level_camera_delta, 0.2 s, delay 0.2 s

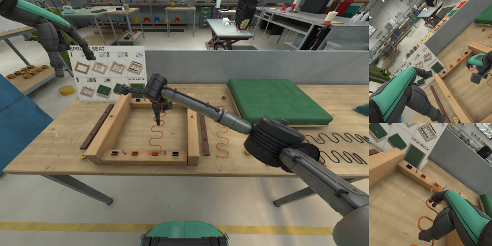R -110 386 407, -8 100 -5, 4 5 100, 75, tips 15 0 125, 24 92 125, 6 86 126, -10 43 56, -22 42 51. L -303 138 358, -1 100 -1, -13 -1 -99, 96, tips 15 12 123, 23 -106 124, 6 -106 125, -10 -40 66, -22 -39 60. Base. Head 0 38. Camera 466, 0 73 68, 100 0 0

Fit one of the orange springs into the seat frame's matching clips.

R500509500500500500485t502517501i499484501m500498500r500500500l500500500 L500500500t500500500i500500500m500500500r500500500l500500500 B500500500
